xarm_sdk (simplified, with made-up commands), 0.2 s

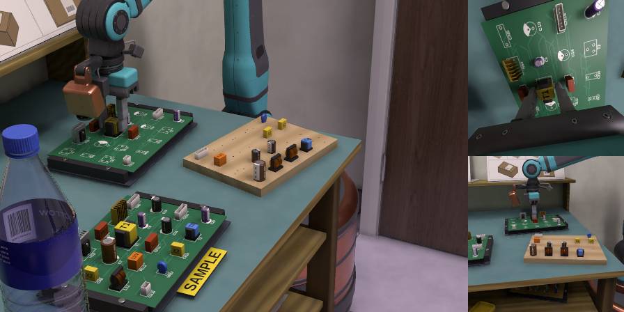R 611 51 895, 0 0 -100, -20 98 0, 36. Camera 1655 1109 1582, -72 -52 -46, -58 82 -2
arm.set_servo_cartesian([611.5, 50.9, 894.9, 179.9, -0.1, -168.3])
arm.set_gripper_position(277)

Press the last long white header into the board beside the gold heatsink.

arm.set_servo_cartesian([610.4, 52.1, 922.8, 179.9, -0.1, -168.3])
